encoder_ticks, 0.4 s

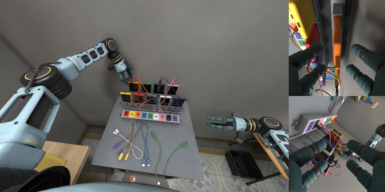R joints -1 54 0 80 132 -92 -134, 411 -311 149, 9 97 -21, -58 22 78, 30, tips 19 -23 131, 19 23 131, -19 23 131, -19 -23 131. L joints 91 29 -89 50 113 -83 -159, 620 167 220, 0 -41 -91, 100 1 0, 41, tips 19 29 131, 19 -29 131, -19 -25 131, -19 23 130. Torso joints 740. Base. Camera 131 9 618, 66 8 -75, 13 -99 0
2039,2660,2053,2954,3551,1002,524,30,19,-23,131,19,23,131,-19,23,131,-19,-23,131,3086,2373,1030,2615,3331,1109,235,41,19,29,131,19,-29,131,-19,-25,131,-19,23,130,740,0,0,2048

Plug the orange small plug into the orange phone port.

2037,2661,2054,2956,3551,1003,524,30,19,-23,131,19,23,131,-19,24,131,-19,-24,131,3091,2386,1033,2619,3330,1099,230,43,19,29,131,19,-30,131,-19,-30,131,-19,33,131,741,0,0,2048
